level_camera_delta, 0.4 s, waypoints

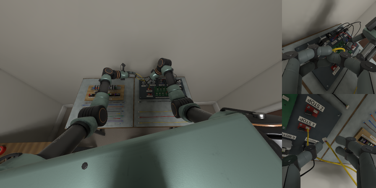R 65 659 493, -41 91 -3, -74 -34 -58, 23, tips 0 -21 145, 12 20 147, -12 20 147. L -45 594 537, 78 47 42, 62 -44 -65, 0, tips 0 5 129, 12 -3 130, -12 -3 130. Base. Camera 812, 0 86 51, 100 0 0

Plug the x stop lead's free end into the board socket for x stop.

R481504492501522470500t500500500i500500500m500500500 L500500500500500500501t500486489i500512492m500512492 B500500500
